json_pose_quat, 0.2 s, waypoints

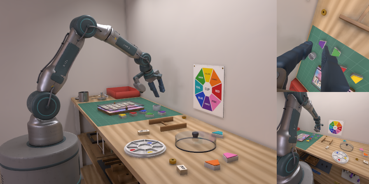R 694 89 142, 44 11 -89, -89 -6 -45, 32. Base. Camera -107 -1209 414, 45 88 -16, 88 -46 -3
{"arm": {"position": [0.694, 0.089, 0.142], "rotation": [0.197, -0.716, 0.657, -0.130], "gripper": 0.032}, "base": [0.000, 0.000, 0.000]}

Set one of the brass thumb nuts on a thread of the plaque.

{"arm": {"position": [0.730, 0.057, 0.132], "rotation": [0.190, -0.583, 0.787, -0.068]}}
